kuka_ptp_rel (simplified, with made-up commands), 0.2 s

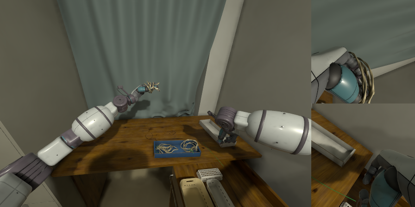R joints 101 64 -91 109 55 -98 120, 676 -430 272, 5 9 -99, 26 -96 -8, 5, tips 24 40 133, 26 77 135, 9 55 93. L joints 77 35 -51 89 127 -12 40, 864 4 591, 0 -96 27, -100 -1 0, 7, tips 22 -45 152, 30 -73 154, 7 -72 154. Torso joints 520. Base. Head 0 24. Camera 178 0 769, 91 0 -41, 0 -100 0

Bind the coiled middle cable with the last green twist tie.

R: PTP_REL {A1 -1.87, A2 -0.81, A3 -1.59, A4 -1.37, A5 -1.84, A6 -1.35, A7 2.56}
L: PTP_REL {A1 -0.13, A2 0.00, A3 0.08, A4 0.02, A5 0.03, A6 -0.03, A7 -0.07}
L: GRIP(12.5)
